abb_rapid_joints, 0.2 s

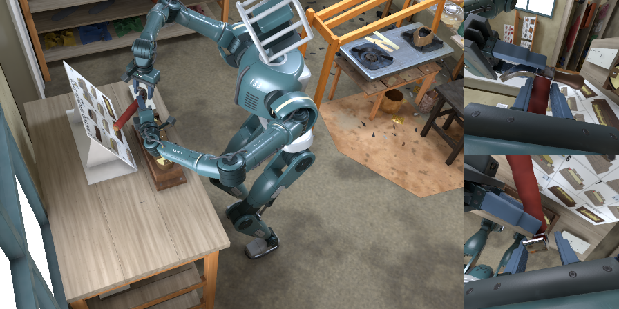R joints 117 28 -98 88 -72 98 17, 480 -122 282, 6 -8 -100, 67 -74 9, 46. L joints 91 26 -103 83 21 39 156, 503 -93 265, -5 -100 3, 1 -3 -100, 31. Torso joints 352. Base. Camera 763 1140 1476, -30 -57 -77, -91 40 7
T_ROB_R: MoveAbsJ [116.7,27.6,-97.8,88.3,-71.6,97.8,17.3], vmax, fine, tool0;
T_ROB_R: g_MoveTo 45.7;
T_ROB_L: MoveAbsJ [90.6,26.2,-103.3,83.3,21.3,38.7,156.4], vmax, fine, tool0;
T_ROB_L: g_MoveTo 30.8;
Set_torso [352.0];
Set_base [0.0,0.0,0.0];

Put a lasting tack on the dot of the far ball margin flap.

T_ROB_R: MoveAbsJ [119.5,26.8,-95.8,84.9,-69.2,101.8,16.3], vmax, fine, tool0;
T_ROB_R: g_MoveTo 21.7;
T_ROB_L: MoveAbsJ [90.6,26.3,-103.1,83.4,21.4,38.7,156.3], vmax, fine, tool0;
T_ROB_L: g_MoveTo 0.1;
Set_base [-0.1,-0.1,0.0];
